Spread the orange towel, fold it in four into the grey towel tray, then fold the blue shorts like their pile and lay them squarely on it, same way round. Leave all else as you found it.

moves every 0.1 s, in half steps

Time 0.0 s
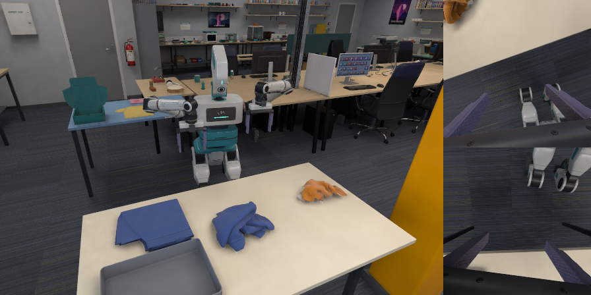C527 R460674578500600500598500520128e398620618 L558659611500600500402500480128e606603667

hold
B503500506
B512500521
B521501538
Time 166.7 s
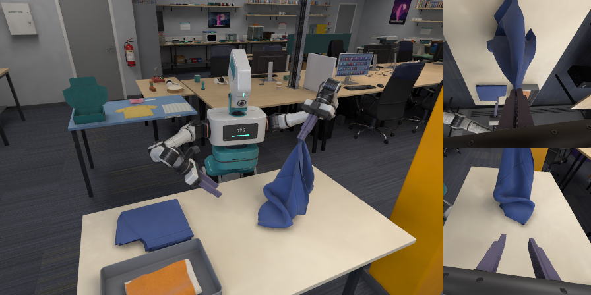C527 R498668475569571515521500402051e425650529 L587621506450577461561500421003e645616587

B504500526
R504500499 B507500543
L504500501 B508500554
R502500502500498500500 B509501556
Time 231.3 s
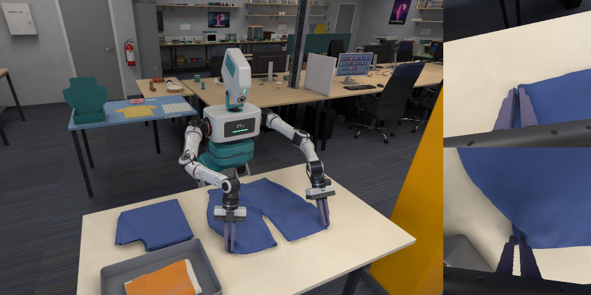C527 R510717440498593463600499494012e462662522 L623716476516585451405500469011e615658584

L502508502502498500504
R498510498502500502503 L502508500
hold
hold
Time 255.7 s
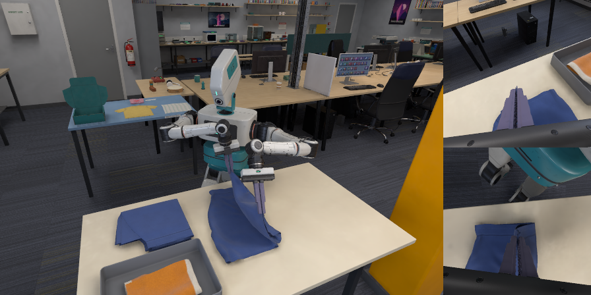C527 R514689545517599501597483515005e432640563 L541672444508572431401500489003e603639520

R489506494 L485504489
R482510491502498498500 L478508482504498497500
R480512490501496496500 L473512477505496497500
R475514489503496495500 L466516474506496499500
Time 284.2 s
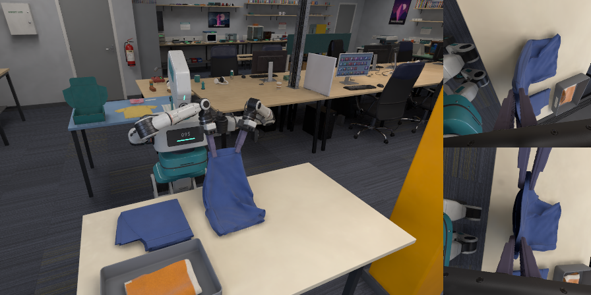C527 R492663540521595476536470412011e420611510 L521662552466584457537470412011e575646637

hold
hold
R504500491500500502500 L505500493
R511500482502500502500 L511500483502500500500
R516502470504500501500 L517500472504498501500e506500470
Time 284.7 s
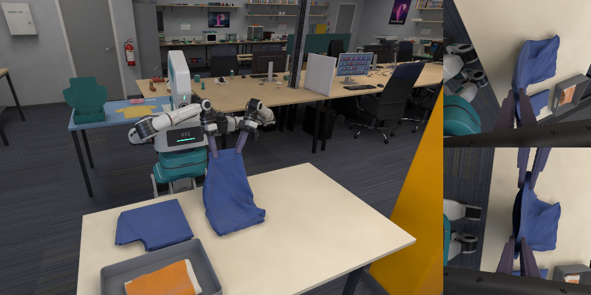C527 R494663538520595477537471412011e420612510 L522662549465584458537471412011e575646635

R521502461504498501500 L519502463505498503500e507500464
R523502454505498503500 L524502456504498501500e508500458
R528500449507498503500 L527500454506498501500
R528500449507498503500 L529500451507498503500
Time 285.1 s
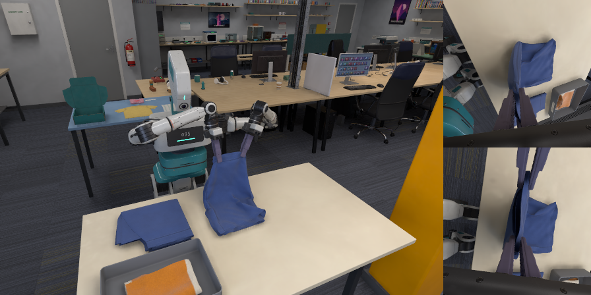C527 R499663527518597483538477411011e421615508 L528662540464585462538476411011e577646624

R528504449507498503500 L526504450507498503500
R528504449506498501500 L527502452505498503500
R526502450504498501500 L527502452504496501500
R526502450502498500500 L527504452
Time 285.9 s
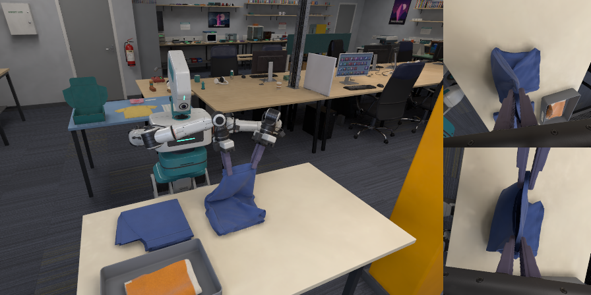C527 R511668504518597487541480411011e426621508 L539667517465587464541480411011e577648604

R526528450495498495500 L527530452495496497500
R525532450495498495500 L525530452495498497500
R525532452497498495500 L523532454497498495500
R525532454495498495500 L524534456495498495500
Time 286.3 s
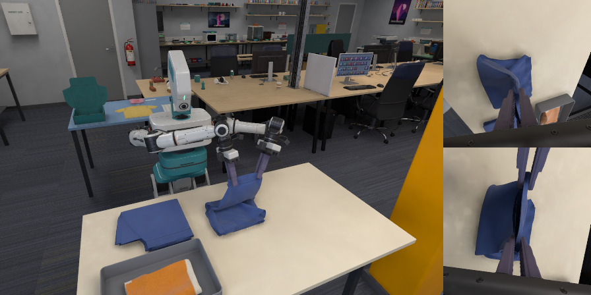C527 R517675493522596485542477412011e428626507 L545674507468587462542477412011e576650599

R523534454494498493500 L524534456493498495500
R522536457494498493500 L524536456494498493500
R520538457494498493500 L522538457494498493500
R522540457493498493500 L520542459493498493500
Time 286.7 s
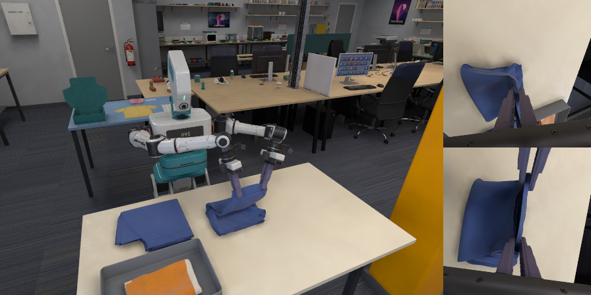C527 R522683484527595482542471414011e430631507 L549682497472586458542471414010e575653595

R520542459493498493500 L521544461493498493500
R519544461494498493500 L521544463493498493500
R519544461494500493500 L521546463493498495500
R519546463493500493500 L521546465493498495500
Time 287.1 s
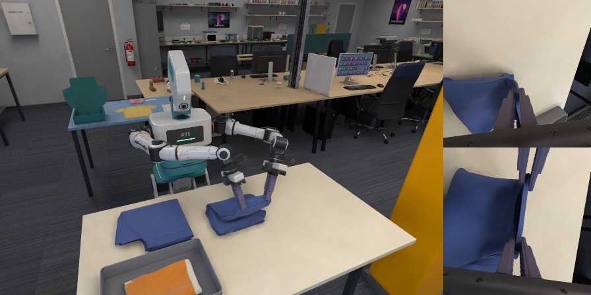C527 R526693475531592478542466416011e432638506 L554693489476585453541465416010e574657593

R519546463493498493500 L519546465493498493500
R518546466494498493500 L518548466493498493500
R516546466493500493500 L518548468493498495500e496510491
R514544471493500493500 L517544474495498495500e496508493
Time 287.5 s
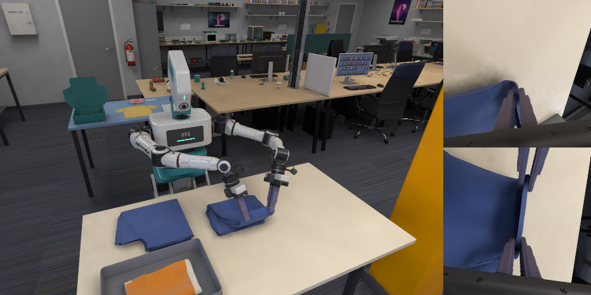C527 R530704468536590474541460418011e433644507 L558703481479583448541459418010e573661590

R511538475494498493500 L514536477495500495500
R509530482 L509530484495500497500
R505520487497500496500 L508522488
R503510495 L505510495498498498500
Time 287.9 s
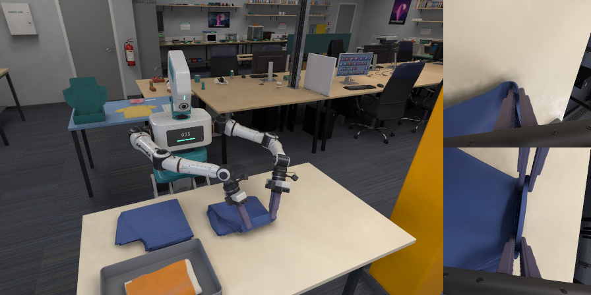C527 R532710464539588472540456420011e434649507 L560709478481582446540457419010e572663589

hold
hold
hold
R500506498 L502510500
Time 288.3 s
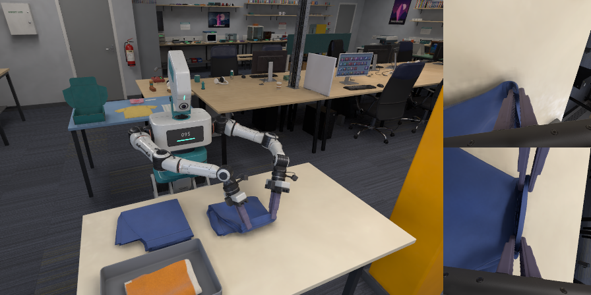C527 R532710464539588472540456420011e434649507 L560709478481582446540456420010e572664589

R502512498500500500509 L502518500502500500510
R503512495 L504516497
R503506493498500500513 L503506495500500498514
R504500491496500499500 L506500491495500497500
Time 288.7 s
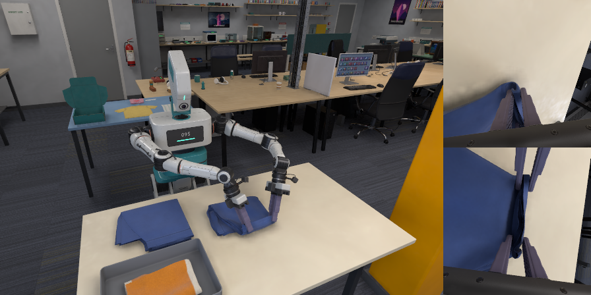C527 R532712463539587471540455420024e435650508 L560712477482582446540456420024e572664588

R508498488495500497500 L505498487493500497508
R507498486495500497500 L507498484493500497500
R509498486493500497500 L507498484493500497500
R509500486493500497500 L507498484495500497500
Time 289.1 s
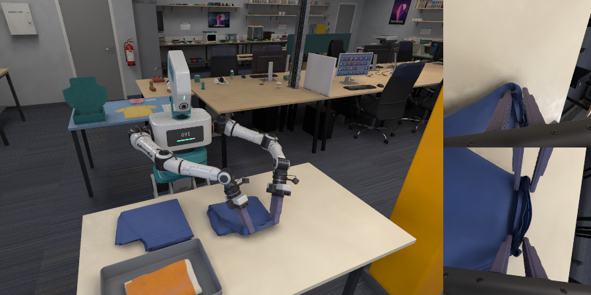C527 R534712460541585467539451422024e436651509 L562712474484580442539451422025e571665588

R509500486493500497500 L507500486495500497500
R507500484493500495500 L509498484493500497500
R507498484 L507500484493500497500
R507498484495500497500 L507500484493500497500
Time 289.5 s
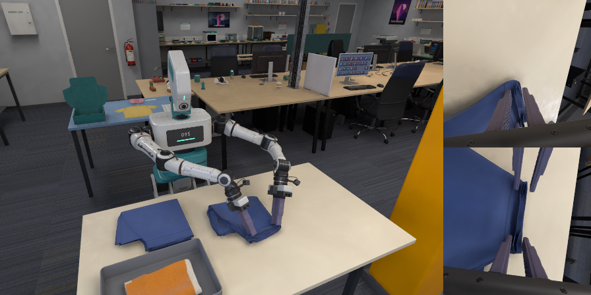C527 R536711456543583464538447424024e437652510 L563711470485578439538447424025e571666587

R509500486493500497500 L507498484493500497500
R507500484493500497500 L507498486495500497500
R507498486493500497500 L507500486495500497500
L504500491
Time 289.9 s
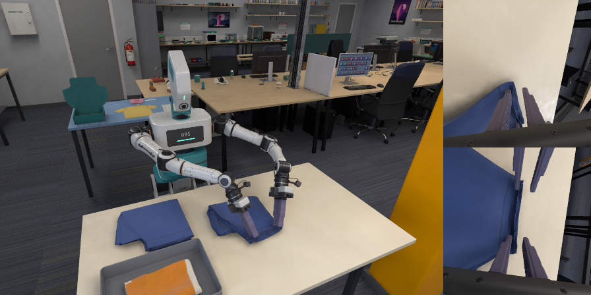C527 R537711453544580460537443427024e438652511 L565711467487575436536443426025e570666586

R502500498
hold
hold
R502490498500500498500 L502488498498500498500
R503476495500500498504 L501476496498500498503
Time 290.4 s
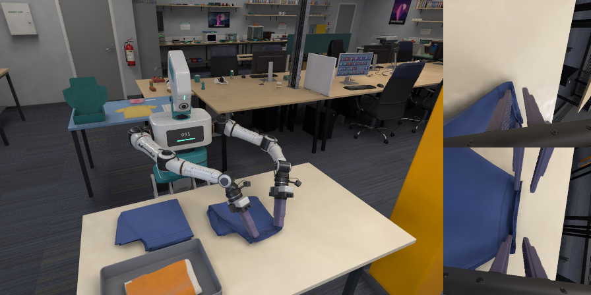C527 R537711453545580460536443427024e438652511 L565710467487575435536443427025e570666586

R502462498 L502462498
R497454505502502502510 L498452502502500500509
R481446516507504505500 L494444520508500500500
R469440529511504506506 L489440537515500501515
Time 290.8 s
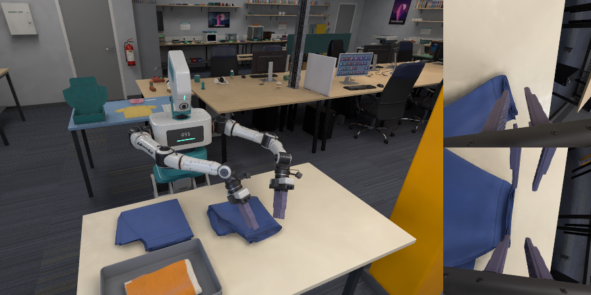C527 R535699455543582462536446424040e437646510 L564698470487577438536445425040e571662585

R459448539512504508500 L487448548516500501500
R454464546514504507504 L482464553516500501504
R453482548514504507500 L480484553516498499500
R455496548512502508504 L480498551516498499504
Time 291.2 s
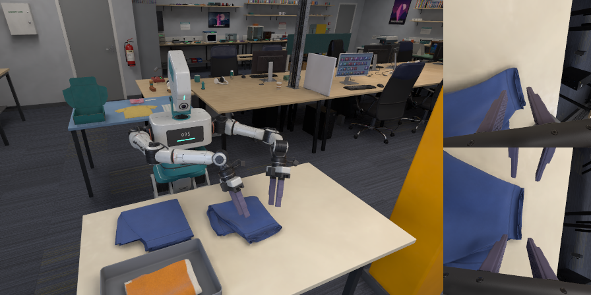C527 R525692465538587468536454419048e428639504 L560692481488584447537454419048e573656588

R457504548512502508500 L480504551516500499500
R455506550512502508503 L478504553516500497504
R452504553512502508500 L474502554514500497500
R452502553512502508504 L475502556514498499504
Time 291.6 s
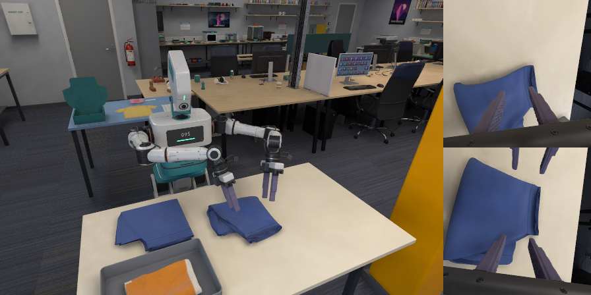C527 R515693476533591475537463415055e419637500 L556692493491590457537463415056e574655592

R450502555512502508500 L473504557516498499500
R449504559512502508504 L469504559516500499503
R447504560512502508500 L466502562514500499500
R447504562510502510503 L468502564514500499503
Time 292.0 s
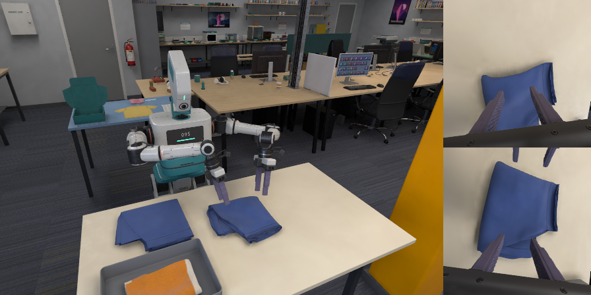C527 R505693488528594481537471412059e411636497 L550693505492593465537470412059e576653597

R451502559510502508500 L469502557514500499500
R455502552509502506500 L472502551512498498500
R465502538507502505500 L477502539510498498500
R477502529505500505500 L485502528
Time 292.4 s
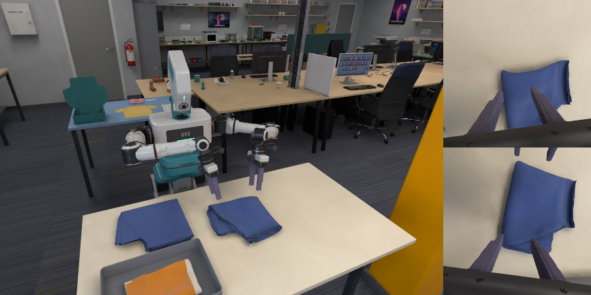C527 R495693499524596486537478410062e406635496 L543693517494596474538478410062e576653599

R489502515505500503500 L493502514504500501500
L497502505502500502503
hold
hold
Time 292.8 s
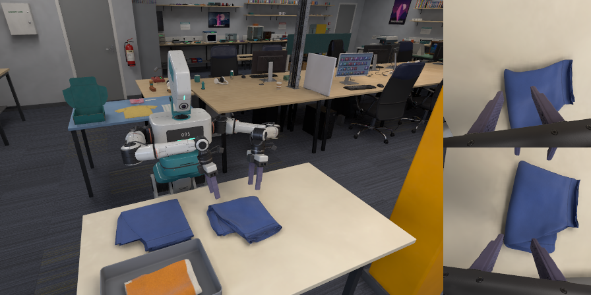C527 R494694500523597487537479410062e405635495 L543694518494597475538479410065e576653600

hold
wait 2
R500506500500500502500 L500506498502502500500
R502514502503500504500 L498512498506502499500
R502522502505500505500 L497522496508504498497
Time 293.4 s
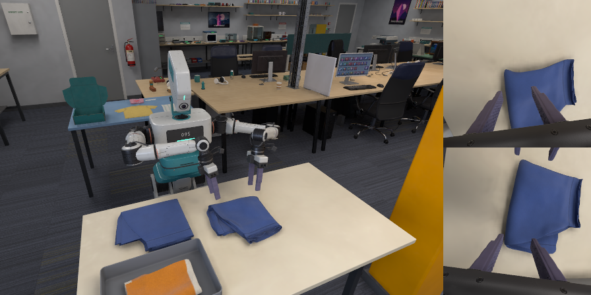C527 R494695501521597488538481409062e406635496 L542695518494597477537481409065e576653599

R502528502506502507500 L495528497510504500500
R502536502506502509500 L498534498512504500500
R500540500508500511500 L498538498512506500500
R498542500508500509500 L500542498510504500500
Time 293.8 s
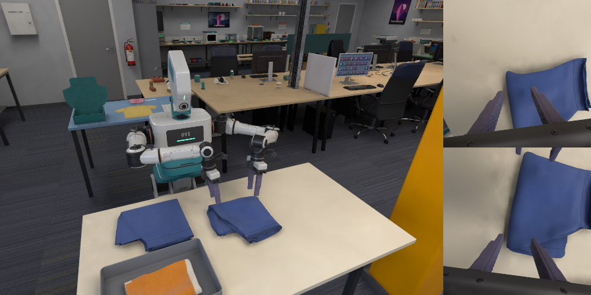C527 R495701501516598493538487408062e410639496 L542701517493599484534488407062e575655594

R500540500507500505500 L500540498508502500500
R500536500504500501500 L500536500506500501500
R500532500504500501500 L500530500504500501500e500502500
R500522500 L500524500502500502500
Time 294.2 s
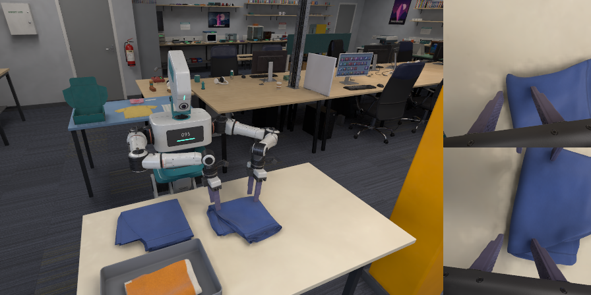C527 R495710501512599497538493408062e412644496 L542710517493599491533494406062e574657592

R500516500502500502500 L500516500
R500508500 L500508502502500500500
hold
hold
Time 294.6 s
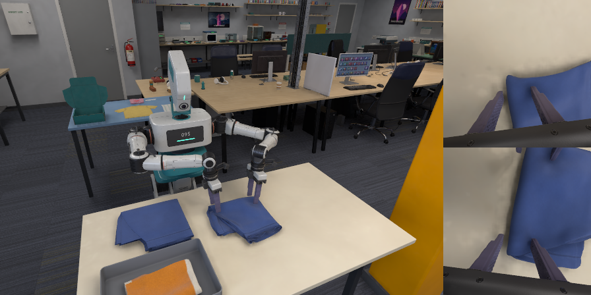C527 R495713501511599499538495408062e412645496 L542713517492599492533495406062e574657592

hold
R500502500 L500504500
R500506500 L500506500
R500510500 L500508500
R500508500 L500508500
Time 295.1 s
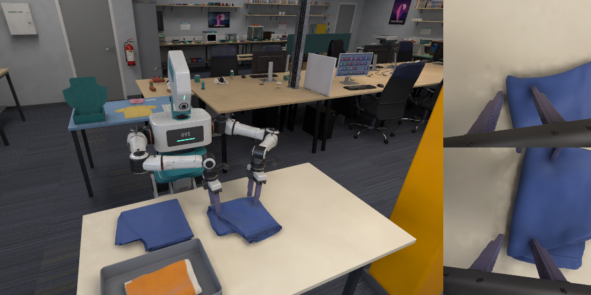C527 R495714501511599499538495408062e412646496 L542714517492599492533495406062e574658592

R500508500 L500508500
R500508500 L500508500498498500500
R500508500 L500508500
R500508500 L500508500
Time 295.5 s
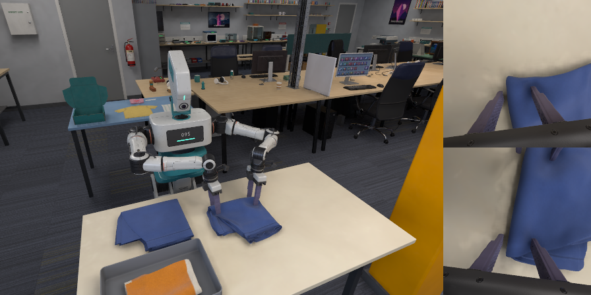C527 R495715501511599499538495408062e412646496 L542715517492599491533494406062e574658593

R500510500 L500508500
R500510500 L500510500
R500510500 L500510500
R500510500 L500510500
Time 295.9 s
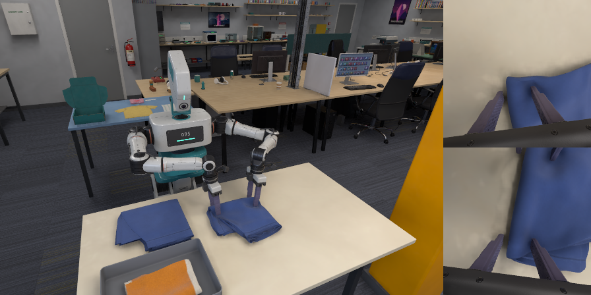C527 R495717501512599498538494408062e412647496 L542717517492599491533494406062e574659593

R500500500500500500500 L500500500500500500500
R500500500
R500502500502500500500 L500502500502500502500
hold
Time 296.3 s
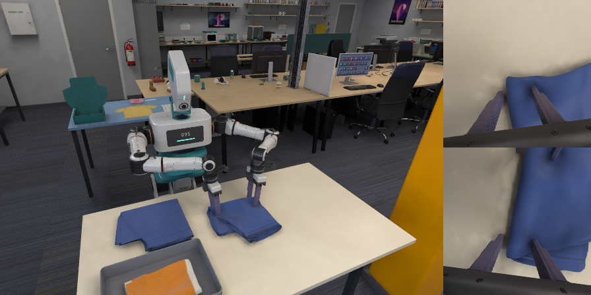C527 R495717501512599498538494408062e412647496 L542716517492599491533494406062e574659593

hold
hold
R500506500500500500500 L500506500500500500500
R500508500498500498497 L500508500498500498497
R500508500 L500508502498500498500
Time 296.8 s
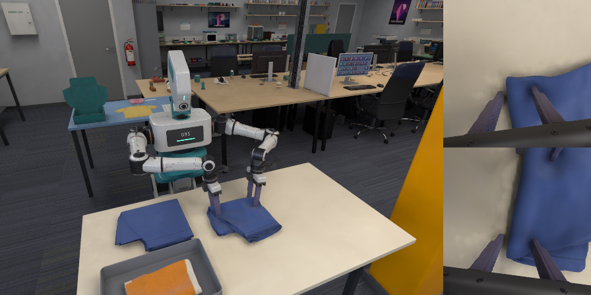C527 R495717501512599498538493408062e411647496 L542717517492599490533493406062e574659593

R502508498498500500500 L502508500498500498492
hold
R501506496500500500487 L502506498500500500495
R501506496 L503506495
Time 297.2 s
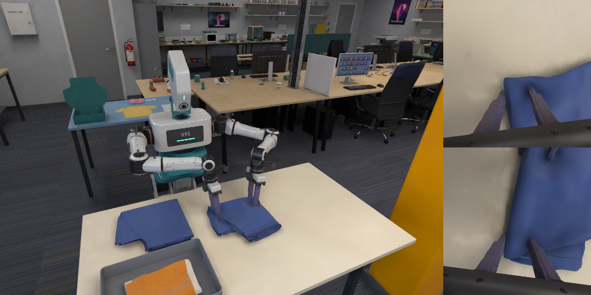C527 R495717500513599495538490408049e411647496 L542717516494599487533490406050e574659594

R501508496500500500490 L503506495500500500490
R503508493 L503506493498500500490
R501508494498500498497 L503506495498500500496
R503508493 L503506493498500498500
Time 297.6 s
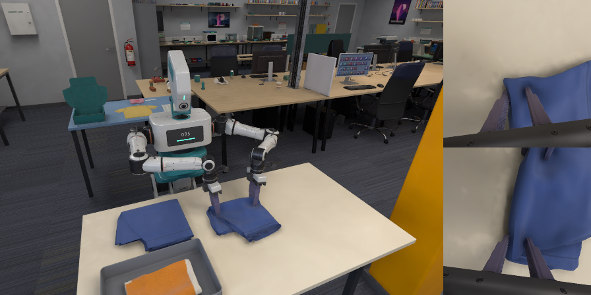C527 R496717499514599494538489408037e411647496 L542717515494599485533488406037e574659594

R503508493498500498493 L503508493498500498493
R502508491 L503506493498500498500
R500508492498500500493 L503506493498500498494
R502508491496500499500 L503508493498500498500
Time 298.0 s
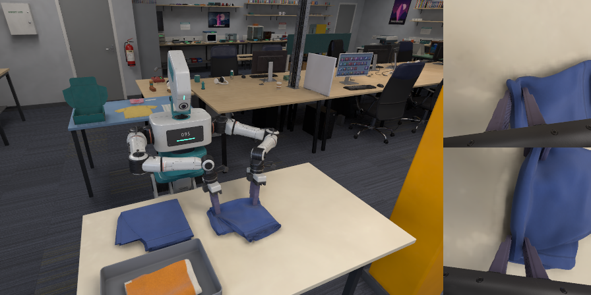C527 R496717498516598491538486408025e411647496 L543717514495598483533485407025e574659595

R502508491496500499492 L503508493498500498493
R500508492496502499500 L505506493496500499500
R500508492496502501491 L505508493496498499490
R502508489496500501490 L505506493496498499500
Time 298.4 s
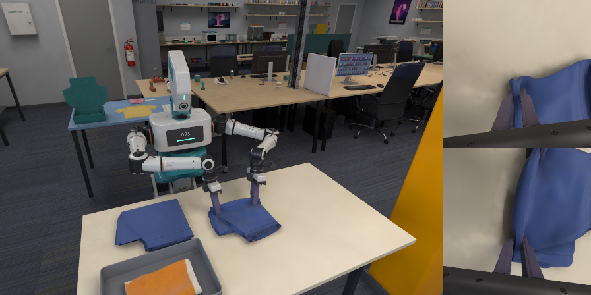C527 R497717497517598488537482409016e411646496 L543716513496598480533482407015e575660595

R500508490496500499492 L507508493498500498493
R498508492498500500492 L507508494500500498493
R499510494500500502494 L507512496500500498494
R497510495500500502494 L505512497500500498495
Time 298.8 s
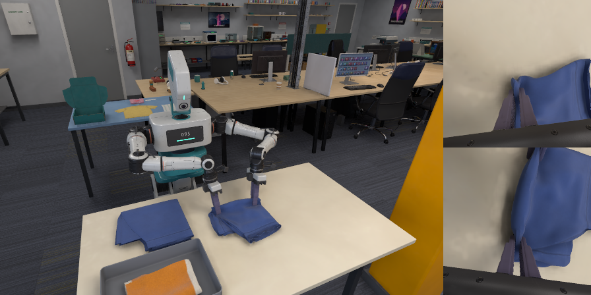C527 R498717496518597486537480409010e411646496 L543716511496597477533479408010e575659596

R497510496500500502495 L506514499502498498495
L506514501502498498495
L504514501502500500495
L504514501
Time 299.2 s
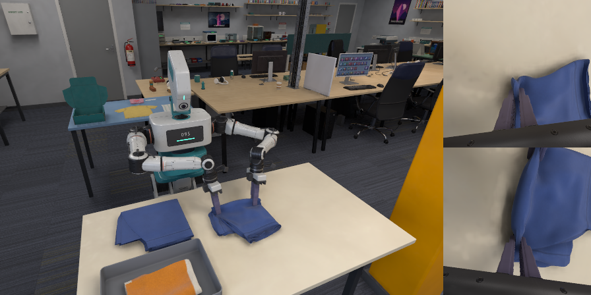C527 R498717496518597486537480409010e411646496 L543716511496597476533479408010e575660596

hold
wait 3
R497502495498500502500 L506506499502498498500
R497494495498500500500 L506498499
R498482492498500500500 L505488497500498498500
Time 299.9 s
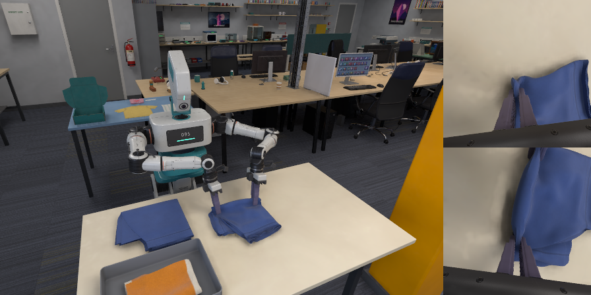C527 R497716495518597485537479409010e411645496 L543715511497597476533479408009e575659595

R500470490496500499500 L505474495497498496500
R502458491493498497500 L504462491
R502454491493498497500 L502456489495498497500
R502452489496500499500 L502456489495498497500
